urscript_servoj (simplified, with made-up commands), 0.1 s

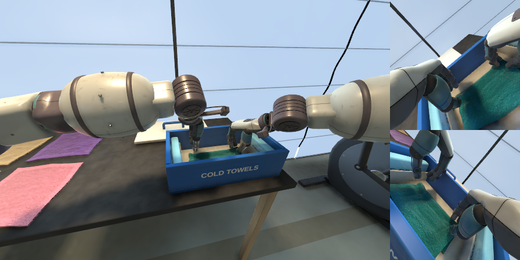R joints -1 112 35 126 65 -39 47, 699 -289 69, 16 1 -99, 92 35 15, 14, tips 21 41 153, 30 75 154, 6 75 154. L joints 134 24 -87 112 62 -85 78, 711 -109 101, 0 0 -100, -98 19 0, 28, tips 21 -34 153, 30 -82 154, 6 -83 154. Torso joints 254. Base. Head -11 29. Camera 274 -18 408, 86 -17 -48, -20 -98 0
right: servoj([-0.0188, 1.9561, 0.6025, 2.2042, 1.1346, -0.6816, 0.8286])
right: rq_move(225)
right: set_thumb([0.021, 0.041, 0.153])
right: set_index([0.030, 0.075, 0.154])
right: set_middle([0.006, 0.075, 0.154])
left: servoj([2.3367, 0.4169, -1.5142, 1.9518, 1.0740, -1.4877, 1.3629])
left: rq_move(195)
left: set_thumb([0.021, -0.034, 0.153])
left: set_index([0.030, -0.082, 0.154])
left: set_middle([0.006, -0.083, 0.154])
set_torso([0.254])
set_base([0.000, 0.000, 0.0000])
set_head([-0.2001, 0.4992])

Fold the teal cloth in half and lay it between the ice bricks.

right: servoj([0.0162, 1.9775, 0.5696, 2.1475, 1.4268, -0.6123, 0.4637])
right: rq_move(220)
right: set_thumb([0.021, 0.039, 0.153])
right: set_index([0.030, 0.077, 0.154])
right: set_middle([0.006, 0.077, 0.154])
left: set_middle([0.006, -0.082, 0.154])
set_base([0.000, 0.000, 0.0001])
set_head([-0.2013, 0.4993])
